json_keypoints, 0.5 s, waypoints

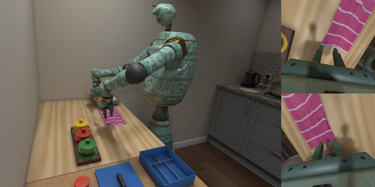R 470 -126 78, -19 15 -97, 98 14 -17, 32. L 388 147 77, -7 -25 -97, -85 -49 19, 32. Base. Camera 351 1154 537, -15 -95 -28, -99 12 10
{"right": {"points": [493.5, -143.2, 194.1, 444.9, -129.3, 82.2, 496.0, -122.1, 73.2]}, "left": {"points": [395.6, 176.7, 192.9, 365.2, 134.0, 81.9, 409.8, 159.4, 72.2]}, "base": [0.0, 0.0, 0.000]}

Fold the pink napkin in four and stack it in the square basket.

{"right": {"points": [462.2, -142.0, 199.9, 418.2, -123.9, 86.3, 473.0, -121.3, 79.0]}, "left": {"points": [402.8, 164.1, 197.3, 368.5, 126.6, 85.2, 419.9, 145.0, 76.9]}}
